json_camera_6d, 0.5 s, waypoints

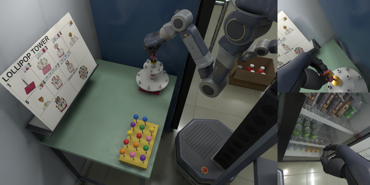R 561 -160 1205, 2 63 77, -65 -58 49, 0, tips 33 78 95, 29 110 122, 6 40 64, -10 37 59, -22 38 55. L 69 -199 938, 4 55 83, 95 23 -19, 0, tips 15 -40 124, 24 -55 125, 6 -55 125, -10 -42 56, -22 -42 51. Base. Camera 1652, -1 -63 -78
{"right": {"position": [0.561, -0.160, 1.205], "rotation": [-0.763, 0.509, -0.398, -0.646, -0.584, 0.492], "gripper": 0.000, "thumb": [0.033, 0.078, 0.095], "index": [0.029, 0.110, 0.122], "middle": [0.006, 0.040, 0.064], "ring": [-0.010, 0.037, 0.059], "little": [-0.022, 0.038, 0.055]}, "left": {"position": [0.069, -0.199, 0.938], "rotation": [0.296, -0.802, 0.520, 0.954, 0.226, -0.195], "gripper": 0.000, "thumb": [0.015, -0.040, 0.124], "index": [0.024, -0.055, 0.125], "middle": [0.006, -0.055, 0.125], "ring": [-0.010, -0.042, 0.056], "little": [-0.022, -0.042, 0.051]}, "base": [0.000, 0.000, 0.000]}

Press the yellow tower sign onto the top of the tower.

{"right": {"position": [0.561, -0.160, 1.204], "rotation": [-0.763, 0.510, -0.397, -0.646, -0.584, 0.492], "gripper": 0.000, "thumb": [0.033, 0.078, 0.095], "index": [0.028, 0.109, 0.122], "middle": [0.006, 0.041, 0.064], "ring": [-0.010, 0.037, 0.059], "little": [-0.022, 0.038, 0.055]}, "left": {"position": [0.074, -0.203, 0.944], "rotation": [0.295, -0.806, 0.513, 0.955, 0.226, -0.194], "gripper": 0.000, "thumb": [0.017, -0.060, 0.116], "index": [0.022, -0.046, 0.122], "middle": [0.005, -0.045, 0.120], "ring": [-0.010, -0.042, 0.056], "little": [-0.022, -0.042, 0.051]}, "base": [0.000, 0.000, 0.000]}
